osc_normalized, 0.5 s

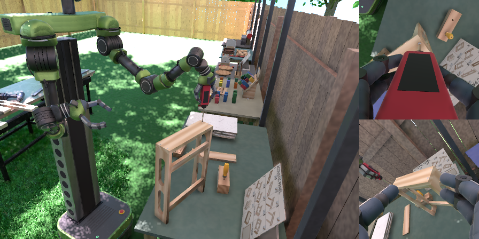R 476 -260 1398, 89 41 -20, 22 -77 -60, 54, tips 0 -36 145, 12 35 146, -12 35 146. L 743 186 1387, 1 -1 -100, 80 60 0, 35, tips 0 25 143, 12 -27 146, -12 -26 145. Base. Camera 1154 -918 1867, -40 79 -46, 88 47 6

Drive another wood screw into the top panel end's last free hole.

[0.004, 0.001, -0.001, 0.000, 0.000, 0.000, 0.13, 0.000, 0.000, 0.000, 0.000, 0.000, 0.000, 0.000, 0.000, 0.000, 0.004, 0.000, 0.169, 0.000, 0.000, 0.000, 0.69, 0.000, 0.000, 0.000, 0.000, 0.000, 0.000, 0.000, 0.000, 0.000, 0.000, 0.000, 0.000]
